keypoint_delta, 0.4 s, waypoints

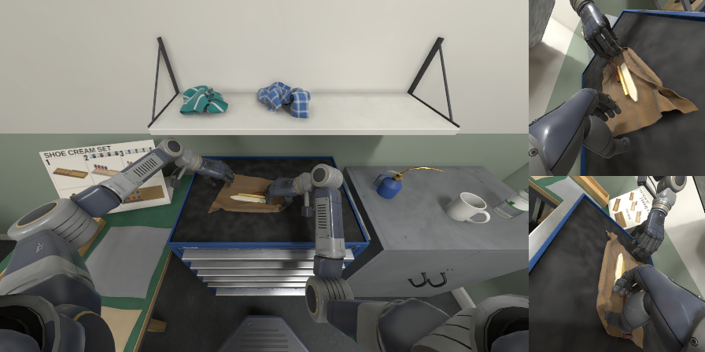R 48 550 391, -6 99 16, -95 -11 29, 37, tips 15 21 124, 21 72 125, 4 73 126, -13 72 122, -28 74 109. L -178 546 484, 6 97 24, -100 6 2, 46, tips 15 -16 125, 22 -77 126, 4 -78 125, -13 -77 122, -27 -80 109. Base. Head 0 46. Camera 1549, 0 72 70, 100 0 0

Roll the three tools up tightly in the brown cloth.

R495490524494501473527502513t500500500i500499500m500499500r500501500l500501500 L509501556498503487498504492t500500500i500500500m500500500r500500500l500500500 B500500500
